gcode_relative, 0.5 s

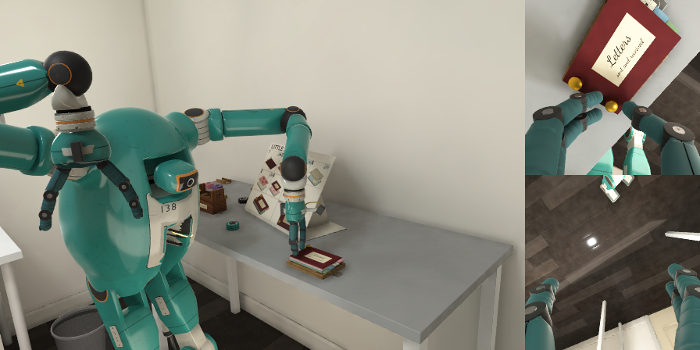R 310 -384 325, 1 0 -100, 68 73 1, 126, tips 0 -75 146, 12 74 147, -12 74 147. L 419 170 52, 0 0 -100, 26 -97 0, 23, tips 0 20 146, 12 -19 147, -12 -20 147. Base. Camera 905 -796 539, -50 83 -24, 86 51 -6

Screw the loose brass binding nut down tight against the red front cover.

T2 G91 G1 X-0.1 Y2.9 Z0.1 A0.1 B-0.2 C62.8 S22.9
